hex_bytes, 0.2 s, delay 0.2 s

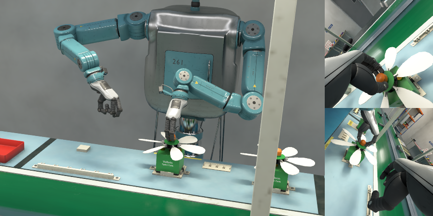R -171 608 1730, 0 100 -1, 75 0 -67, 22, tips 16 21 107, 17 73 107, 7 43 74. L 65 665 1709, 1 100 0, 21 0 98, 23, tips 16 -29 124, 24 -66 125, 6 -67 125. Base. Camera 810, 1 31 95, 100 -5 0

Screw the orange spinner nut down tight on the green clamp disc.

800800800800800800C488008008008008008008008008007FE809808804804D01F3F8097A97E37FA8327EF80082F7ED800800800
